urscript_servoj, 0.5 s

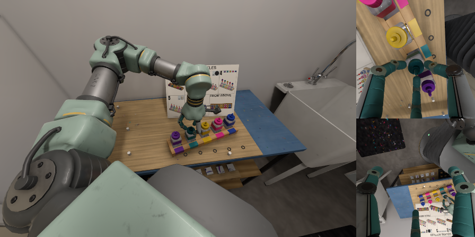R joints -6 138 49 116 -69 115 105, 269 -233 438, 0 0 -100, 0 100 0, 142, tips 0 -82 147, 71 41 147, -71 41 147. L joints 105 42 -105 123 -112 95 -74, 410 173 132, 0 0 -100, -56 -83 0, 40, tips 0 29 146, 25 -17 146, -23 -10 145. Torso joints 345. Base. Head 32 47. Camera 92 43 559, 57 37 -73, 54 -84 0
servoj([-0.1021, 2.4039, 0.8637, 2.0309, -1.2064, 2.0085, 1.8412]) # right
rq_move(0) # right
set_thumb([0.000, -0.082, 0.147]) # right
set_index([0.071, 0.041, 0.147]) # right
set_middle([-0.071, 0.041, 0.147]) # right
servoj([1.8318, 0.7243, -1.8363, 2.1414, -1.9585, 1.6641, -1.2874]) # left
rq_move(183) # left
set_thumb([0.000, 0.029, 0.146]) # left
set_index([0.025, -0.017, 0.146]) # left
set_middle([-0.023, -0.010, 0.145]) # left
set_torso([0.345])
set_base([0.000, 0.000, 0.0000])
set_head([0.5652, 0.8199])

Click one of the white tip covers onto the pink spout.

servoj([-0.1033, 2.4040, 0.8630, 2.0299, -1.2072, 2.0082, 1.8403]) # right
servoj([1.8147, 0.4612, -1.7426, 1.9807, -1.9200, 1.7144, -0.9837]) # left
rq_move(172) # left
set_thumb([0.000, 0.031, 0.146]) # left
set_index([0.027, -0.016, 0.146]) # left
set_middle([-0.027, -0.015, 0.146]) # left
set_base([0.000, 0.000, -0.0002])
